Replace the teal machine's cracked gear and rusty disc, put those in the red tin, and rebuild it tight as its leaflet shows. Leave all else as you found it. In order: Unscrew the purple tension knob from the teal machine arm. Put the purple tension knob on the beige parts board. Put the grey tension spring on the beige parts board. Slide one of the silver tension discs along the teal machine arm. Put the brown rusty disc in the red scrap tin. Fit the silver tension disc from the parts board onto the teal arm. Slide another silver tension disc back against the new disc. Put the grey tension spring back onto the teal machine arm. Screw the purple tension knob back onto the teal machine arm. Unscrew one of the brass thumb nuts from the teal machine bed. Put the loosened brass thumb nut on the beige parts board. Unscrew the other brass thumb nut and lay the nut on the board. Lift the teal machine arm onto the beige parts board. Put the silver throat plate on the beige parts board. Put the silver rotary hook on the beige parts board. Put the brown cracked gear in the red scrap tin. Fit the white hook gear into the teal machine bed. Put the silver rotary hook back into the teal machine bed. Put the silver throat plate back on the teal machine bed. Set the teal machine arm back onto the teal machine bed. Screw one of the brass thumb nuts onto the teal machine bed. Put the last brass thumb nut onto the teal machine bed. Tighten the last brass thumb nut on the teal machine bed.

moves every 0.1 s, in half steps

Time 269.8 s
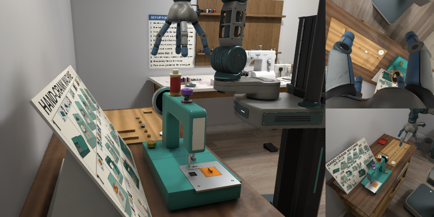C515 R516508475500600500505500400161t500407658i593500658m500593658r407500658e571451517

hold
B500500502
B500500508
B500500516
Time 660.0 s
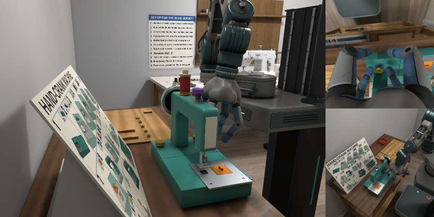C515 R536563420482598496445487418066t500457658i543500658m500542658r458500658e551449474

R532508491500490503500t500470500i530500500m500531500r469500500
R535510492500488503500t500479499
R532510491500490503500
R523512491500492503500
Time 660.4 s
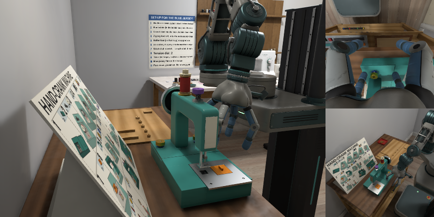C515 R543565418480598495451485414118t500431657i569500658m500568658r432500658e554449472

R511514488500494500500
R501516486
R497512484
R499504483
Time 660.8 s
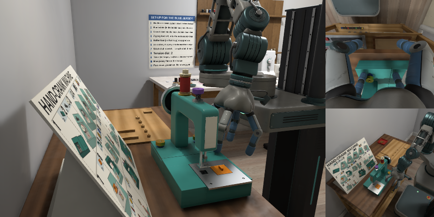C515 R544568415480598495453486413119t500431657i569500658m500569658r431500658e555451467

R507500481
R516500481
R504500481
R483500480
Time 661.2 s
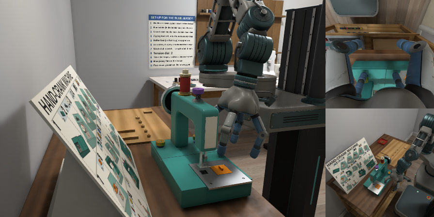C515 R545568411480598495452486413119t500431657i570500658m500569658r433500658e555452464

R469500479
R465502477
R465502483r490500499
R464502488r485500499
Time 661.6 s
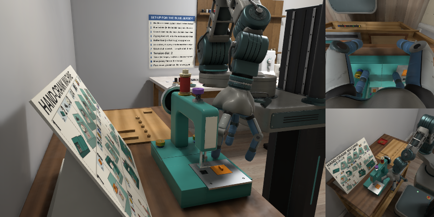C515 R541567407480598494453485413119t500431657i570500658m500569658r442500658e553453461

R466502500r482500498
R473502515r481500498
R491502523r483500498
R515500524
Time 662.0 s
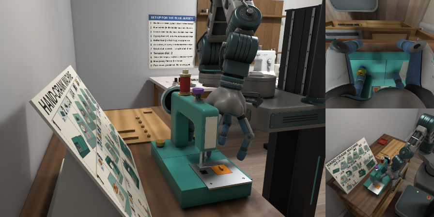C515 R536568409480598494453485413119t500431657i570500658m500569658r423500656e551453462

R528500521r500500501
R528500521r506500501
R530500520r513500502
R531498515r516500502
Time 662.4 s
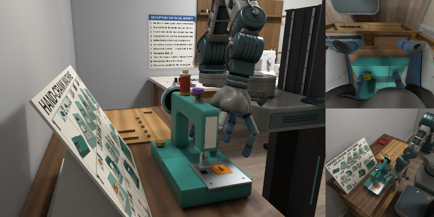C515 R540568413480598494453485413119t500431657i570500658m500569658r416500655e553452465

R530498501r519500503
R528500487r519500502
R509500477r515500501
R483500480r506500500
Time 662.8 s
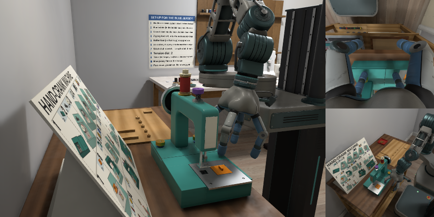C515 R545567410480598494453485413119t500431657i570500658m500569658r436500657e555452464

R470500483r497500500
R470500483r493500500
R468500480r487500500
R466502484r484500500
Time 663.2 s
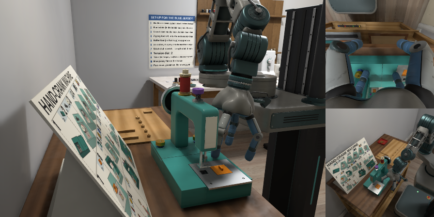C515 R540567406480598494453485413119t500431657i570500658m500569658r442500658e553453461

R467502499r481500499
R472502516r481500499
R492500525r483500498
R517500523
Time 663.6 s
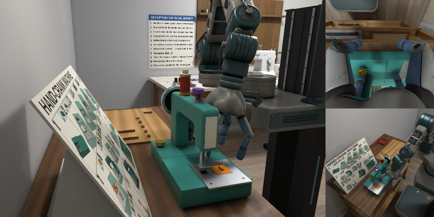C515 R536567409480598494453485413119t500431657i570500658m500569658r422500657e551453462

R528500518r503500500
R530500520r510500501
R530500520500500500500r516500502
R531500515r519500503
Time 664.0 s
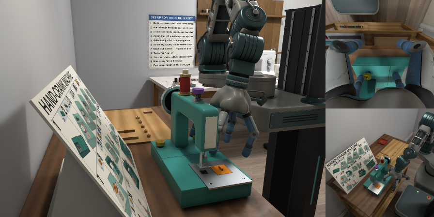C515 R540568413480598494453485413119t500431657i570500658m500569658r417500655e553451465

R531500500r521500502
R527498485r520500502
R508498478r514500501
R483500480r500500501
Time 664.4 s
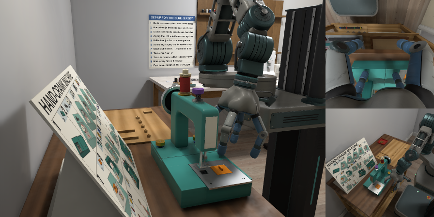C515 R545567411480598494453485413119t500431657i570500658m500569658r439500658e555451464

R469500482r493500500
R470500480
R469500482r487500499
R467502486r484500499
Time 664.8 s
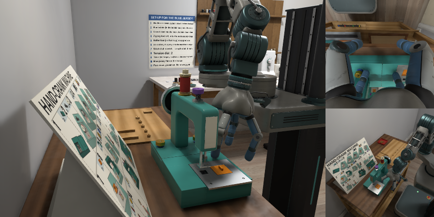C515 R539567406480598494453485413119t500431657i570500658m500569658r442500658e553453461

R469502500r481500498
R473502515r481500498
R489500525r484500498
R517500523r492500499
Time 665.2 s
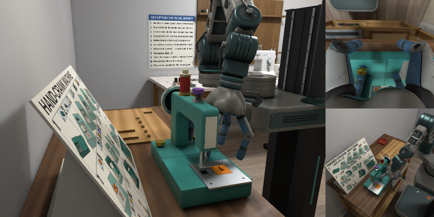C515 R535567408480598494453485413119t500431657i570500658m500569658r424500656e551452462

R530500520r503500501
R530500517r509500501
R530500520r516500502
R531500515r519500503
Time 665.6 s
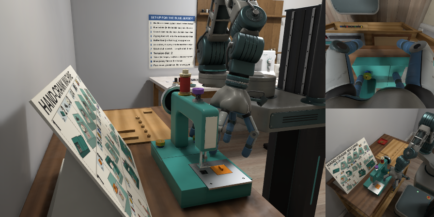C515 R541568413480598494453485413119t500431657i570500658m500569658r419500655e553451465

R531498500r521500503
R528498484r520500502
R509500477r516500501
R483500480r503500500
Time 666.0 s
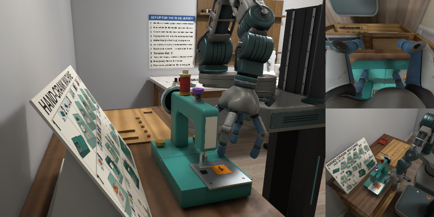C515 R545567411480598494453485413119t500431657i570500658m500569658r438500658e555451464

R470500483r494500500
R472500482r491500500
R477502485r487500499
Rr484500499
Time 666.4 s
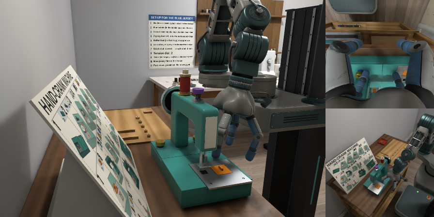C515 R541567407480598494453485413119t500431657i570500658m500569658r442500658e553452461

Rr481500499
R492500506r479500498
Rr478500498
Rr476500497
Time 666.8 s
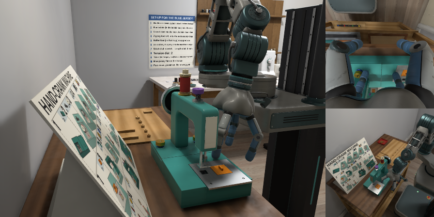C515 R541567406480598494454485413119t500431657i570500658m500569658r440500658e553452461

Rr475500497
R483502504r473500496
R472500500r472500495
R469500510r472500495
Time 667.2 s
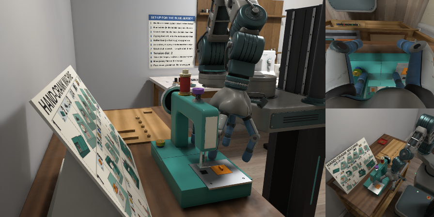C515 R537567406480598494454485413119t500431657i570500658m500569658r422500656e552453460

R478500521
R501500520r499500500
R517500520r502500500
R527500519r508500502
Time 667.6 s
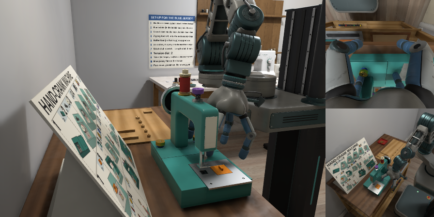C515 R538567410480598494453485413119t500431657i570500658m500569658r417500655e552452463

R528500518r512500502
R530500517r516500503
R530500511r520500503
R530500498r522500503
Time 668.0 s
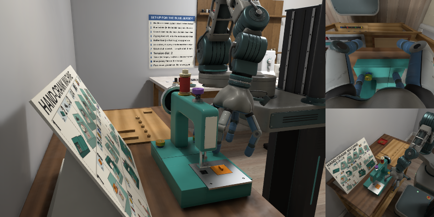C515 R543567414480598494452485413119t500431657i570500658m500569658r423500656e554451465

R524500482r520500502
R501500476r515500501
R476500481r501500500
R470498483r494500500
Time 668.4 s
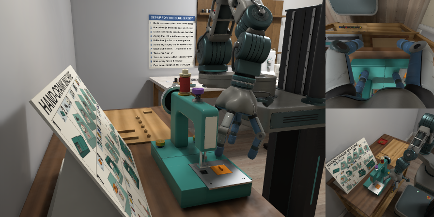C515 R543567409480598494453486413119t500431657i570500658m500569658r442500658e554451462

R472500482r490500499
R470500483r485500499
R468502490r483500499
R470502505r481500499
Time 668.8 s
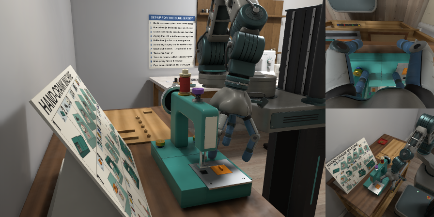C515 R537567406480598494454485413119t500431657i570500658m500569658r438500658e552452460

R476502518r481500498
R498500525r485500498
R522498520r495500499e512498521
R531500518r505500501
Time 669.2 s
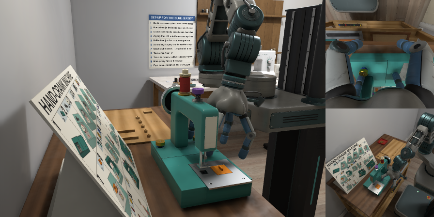C515 R538567410480598494453485413119t500431657i570500658m500569658r417500655e552452463

R530500520r511500502
R528500518r516500503
R530500511r520500503
R531500497r521500502
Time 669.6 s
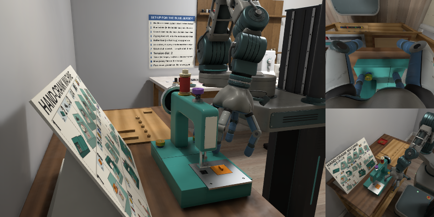C515 R543567414480598494452485413119t500431657i570500658m500569658r424500657e554451466

R526500481r520500501
R501500476
R476500481r498500500
R469500485r493500500
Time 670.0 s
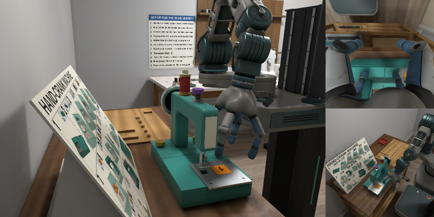C515 R543567409480598494453486413119t500431657i570500658m500569658r441500657e554452463

R472500482r491500500
R469500482r486500500
R467500489r483500500
R470502505r481500499
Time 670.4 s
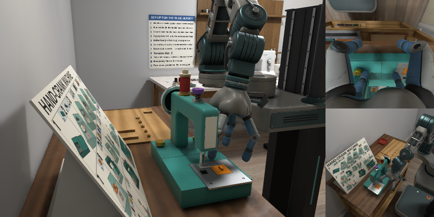C515 R537567406480598494453485413119t500431657i570500658m500569658r437500658e552453460

R477502519r482500498
R499500524r487500498
R522498520r497500499
R530500517r505500501
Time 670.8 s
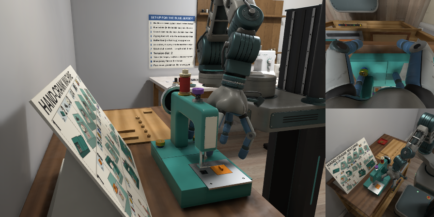C515 R537567410480598494453485413119t500431657i570500658m500569658r420500656e552452463

R528500518r511500502
R530500520r516500502
R533500514r519500503
R536500499r521500502
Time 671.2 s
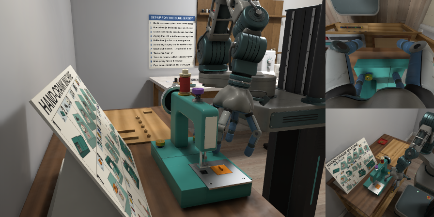C515 R543567414480598494453485413119t500431657i570500658m500569658r425500657e554451466

R534498484r519500502
R518500477r509500500
R498500476r497500500
R482500481r493500500
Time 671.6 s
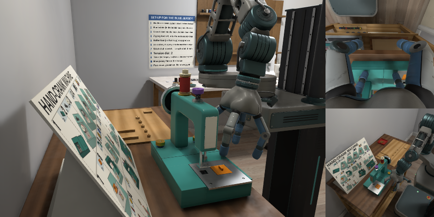C515 R546567409480598494453485413119t500431657i570500658m500569658r436500658e555451462

R471500488r493500500
R470500489
R470500489r495500499
R471500488r490500499
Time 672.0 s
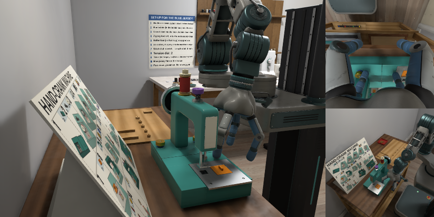C515 R541567406480598494453485413119t500431657i570500658m500569658r440500658e553452461

R469502492r487500499
R470500505r485500499
R473500518r486500499
R488500526r490500499
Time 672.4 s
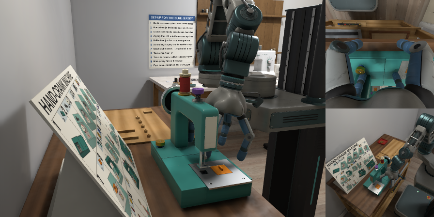C515 R535567408480598494453485413119t500431657i570500658m500569658r426500657e551452461

R505500525r499500500
R519500516r505500501
R526500512
R527500511r508500501
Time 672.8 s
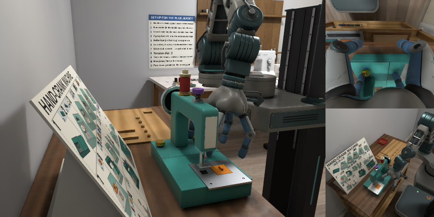C515 R537567411480598494453485413119t500431657i570500658m500569658r421500656e552451464

R529500512r512500501
R529498512r516500502
R529498507r519500502
R532500494r519500501e514506501
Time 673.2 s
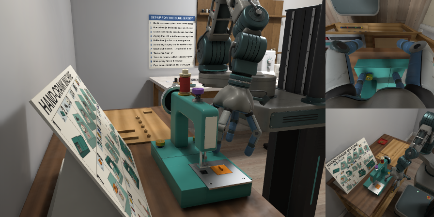C515 R543567414480598494452485413119t500431657i570500658m500569658r425500657e554450466

R533500483r516500501
R516500479r504500500
R499500474r495500500
R480500480r492500500
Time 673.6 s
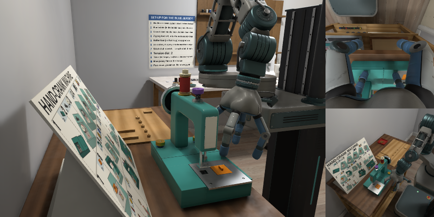C515 R546567410480598494453485413119t500431657i570500658m500569658r438500658e555452463

R471500488
R471500490r496500500
R471500488
R471502488r490500499
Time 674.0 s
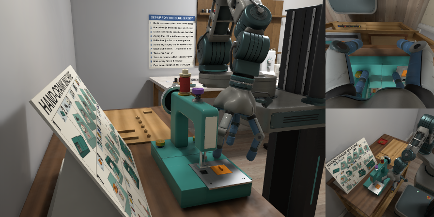C515 R541567406480598494453485413119t500431657i570500658m500569658r440500658e553453461

R471502490r487500499
R481502496r485500499
Rr487500499
Rr492500499
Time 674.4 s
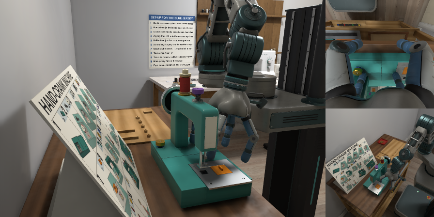C515 R537567405480598494453485413119t500431657i570500658m500569658r426500657e552453460

hold
Rr499500500
Rr501500500
R494500505r502500500
R483500514r504500500
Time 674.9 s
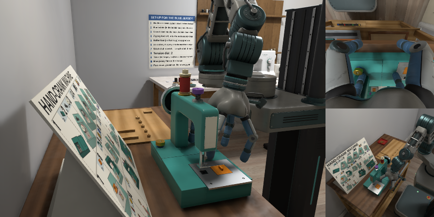C515 R537568406480598494453485413119t500431657i570500658m500569658r425500657e551453460

R484500521r504500501
R495498522r504500501
R511500519r503500501
R523500515r503500500
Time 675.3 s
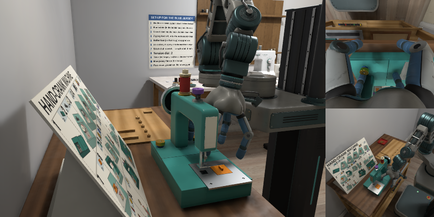C515 R536567410480598494453485413119t500431657i570500658m500569658r425500657e551452464

R529500512r505500500
R531500515r509500501
R527500511r514500502
Rr518500502
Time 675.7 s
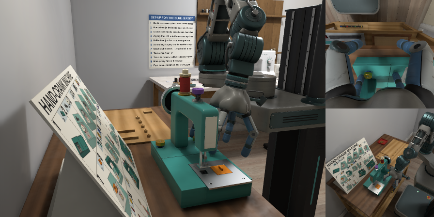C515 R540568413480598494453485413119t500431657i570500658m500569658r419500656e553451465

Rr520500502
Rr521500502
Rr522500502
R508498494r523500501
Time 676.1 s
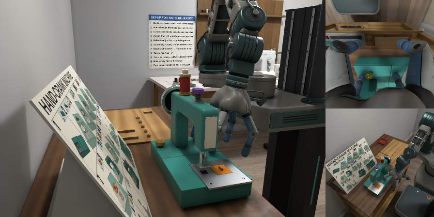C515 R540568414480598495452486414119t500431657i570500658m500569658r423500657e553451465

R513498497r524500501
R521498500r524500501
R530498493r523500500
R533500483
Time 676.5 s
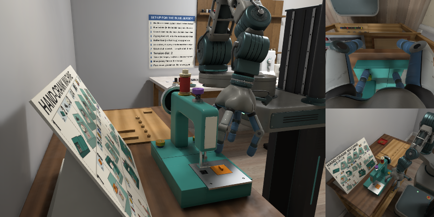C515 R545567413480598494453485413119t500431657i570500658m500569658r446500657e554451466

R522502479r493500500
R505500475r485500500
R486500480r485500500
R475500489r491500500
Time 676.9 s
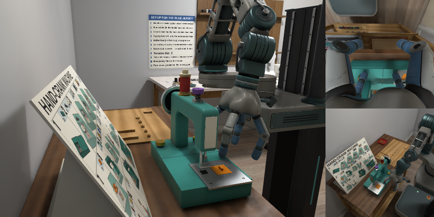C515 R545568409480598494453486413119t500431657i570500658m500569658r434500657e555452462

R472498498
R476498499r496500500
R479500500r491500500
R482502500r487500500
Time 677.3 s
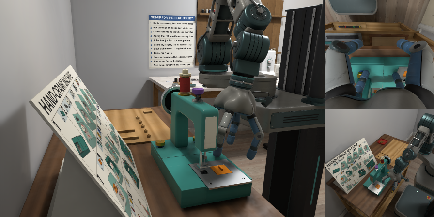C515 R542567408480598494453485413119t500431657i570500658m500569658r443500658e553452462

R483502499r483500499
R483502496r479500499
R483502496r476500498
R482502494r474500498
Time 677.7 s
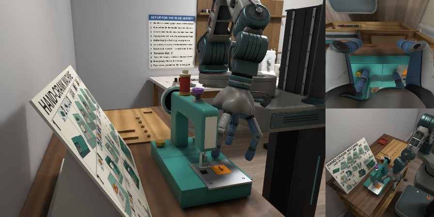C515 R541567407480598494453485413119t500431657i570500658m500569658r443500658e553452461

R481502490r472500497
R477502482r469500496
R484504490r473500495
Rr492500498
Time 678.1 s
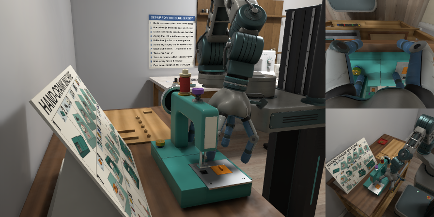C515 R537568404480598495453486413119t500431657i570500658m500569658r418500655e551453459

Rr506500501
Rr510500502
Rr512500502
R504490499
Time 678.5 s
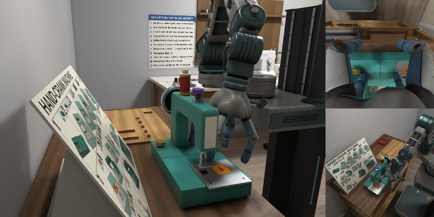C515 R537567404480598494453485413119t500431657i570500658m500569658r425500657e551453459

R507478499
R510468499
R514466501
R526460506r501500500
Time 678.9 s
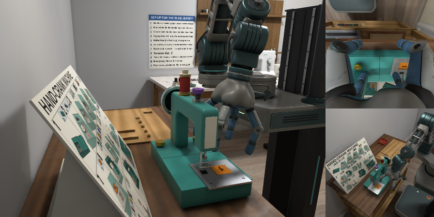C515 R540561404480598494453485413119t500431657i570500658m500569658r430500657e552451462

R540452513
R550446518
R552444519
R553444516
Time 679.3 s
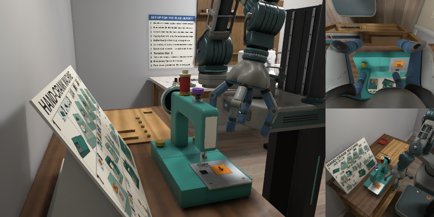C515 R550549408480598494453485413119t500431657i570500658m500569658r430500657e554447470

R551446517
R543454514
R532466510
R518482506
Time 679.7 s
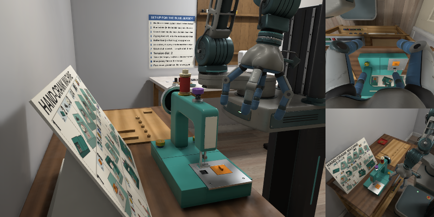C515 R558541410480598494453485413119t500431657i570500658m500569658r430500657e555444475

hold
hold
hold
hold
